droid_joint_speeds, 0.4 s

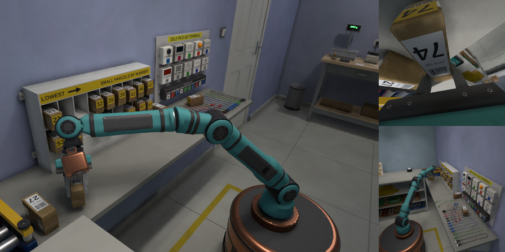R joints -30 43 48 30 92 -95, 859 585 79, -29 41 -86, -82 -58 0, 43. Base. Camera 386 1201 728, 15 -88 -46, -97 -21 9

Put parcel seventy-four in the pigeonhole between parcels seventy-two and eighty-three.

[0.16, -0.32, 0.44, 0.01, -0.28, 0.26, 0.65, 0.000, 0.000, 0.000]
